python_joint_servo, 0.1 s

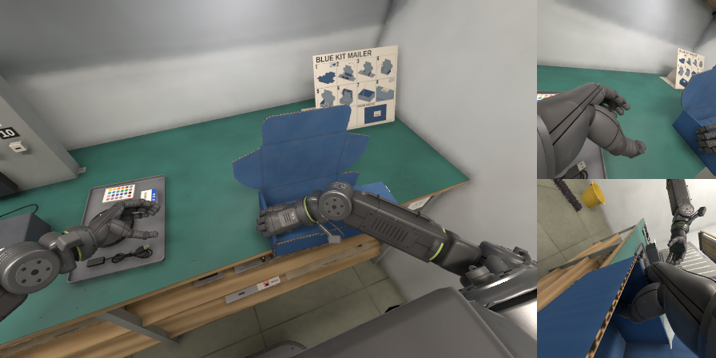R joints 5 50 -30 121 73 -48 -68, 404 -133 838, 42 16 -89, -5 99 16, 9, tips 13 31 104, 18 53 106, 3 52 105, -11 51 102, -24 52 92. L joints 30 63 -53 117 82 -21 44, 463 117 935, -9 -83 -55, -99 12 -2, 53, tips 13 -6 105, 18 -72 106, 4 -72 105, -10 -73 102, -23 -74 92. Torso joints 732. Base. Head -20 50. Camera 125 -26 1398, 60 -22 -77, -34 -94 0
right.servo_j([0.091, 0.877, -0.519, 2.104, 1.266, -0.844, -1.186])
right.gripper.move(0.009)
right.move_thumb(0.013, 0.031, 0.104)
right.move_index(0.018, 0.053, 0.106)
right.move_middle(0.003, 0.052, 0.105)
right.move_ring(-0.011, 0.051, 0.102)
right.move_little(-0.024, 0.052, 0.092)
left.servo_j([0.529, 1.104, -0.923, 2.037, 1.425, -0.359, 0.776])
left.gripper.move(0.053)
left.move_thumb(0.013, -0.006, 0.105)
left.move_index(0.018, -0.072, 0.106)
left.move_middle(0.004, -0.072, 0.105)
left.move_ring(-0.010, -0.073, 0.102)
left.move_little(-0.023, -0.074, 0.092)
torso.move(0.732)
base.move(0.000, 0.000, 0.000)
head.move(-0.348, 0.873)

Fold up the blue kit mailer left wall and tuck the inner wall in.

right.servo_j([0.089, 0.876, -0.519, 2.101, 1.267, -0.842, -1.190])
right.gripper.move(0.007)
right.move_thumb(0.013, 0.032, 0.104)
right.move_middle(0.003, 0.051, 0.105)
right.move_ring(-0.010, 0.050, 0.101)
right.move_little(-0.023, 0.051, 0.092)
left.servo_j([0.340, 1.127, -0.667, 2.077, 1.714, -0.584, 0.347])
left.move_thumb(0.012, -0.007, 0.105)
left.move_little(-0.024, -0.074, 0.092)
